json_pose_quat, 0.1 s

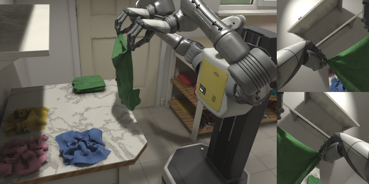R 567 -121 1166, 57 -3 -82, 82 -5 58, 0, tips 18 48 132, 25 63 135, 6 61 134, -11 58 131. L 578 89 1169, 57 -4 -82, -82 5 -58, 0, tips 18 -48 133, 25 -61 136, 6 -56 133, -11 -54 131. Base. Camera 843 914 1457, -30 -82 -49, -95 31 5
{"right": {"position": [0.567, -0.121, 1.166], "rotation": [0.218, 0.694, 0.654, 0.209], "gripper": 0.000, "thumb": [0.018, 0.048, 0.132], "index": [0.025, 0.063, 0.135], "middle": [0.006, 0.061, 0.134], "ring": [-0.011, 0.058, 0.131]}, "left": {"position": [0.578, 0.089, 1.169], "rotation": [0.207, -0.653, 0.695, -0.220], "gripper": 0.000, "thumb": [0.018, -0.048, 0.133], "index": [0.025, -0.061, 0.136], "middle": [0.006, -0.056, 0.133], "ring": [-0.011, -0.054, 0.131]}, "base": [0.000, 0.000, 0.000]}

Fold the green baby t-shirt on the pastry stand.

{"right": {"position": [0.534, -0.119, 1.173], "rotation": [0.216, 0.694, 0.655, 0.207], "thumb": [0.019, 0.060, 0.127], "index": [0.023, 0.052, 0.131], "middle": [0.006, 0.058, 0.133]}, "left": {"position": [0.548, 0.090, 1.176], "rotation": [0.206, -0.653, 0.695, -0.218], "thumb": [0.019, -0.061, 0.127], "index": [0.023, -0.049, 0.131], "middle": [0.006, -0.054, 0.132]}}
